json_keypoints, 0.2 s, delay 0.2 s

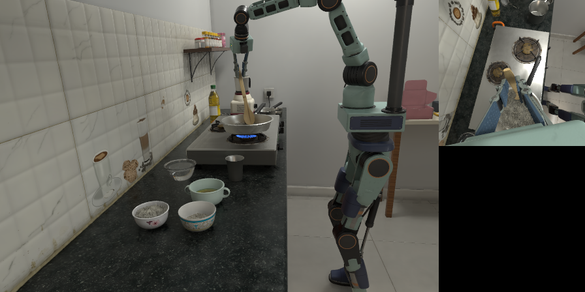R 570 -41 395, 13 -44 -89, -90 -43 8, 20. Base. Camera 333 1489 501, 22 -93 -29, -97 -21 -6
{"arm": {"points": [554.3, 11.3, 502.2, 588.2, -32.6, 393.9, 552.0, -49.7, 397.0]}, "base": [0.0, 0.0, 0.000]}

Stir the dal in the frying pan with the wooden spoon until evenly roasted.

{"arm": {"points": [537.1, 26.8, 492.8, 547.9, -9.8, 378.6, 530.9, -19.7, 381.9]}, "base": [0.0, 0.1, 0.000]}
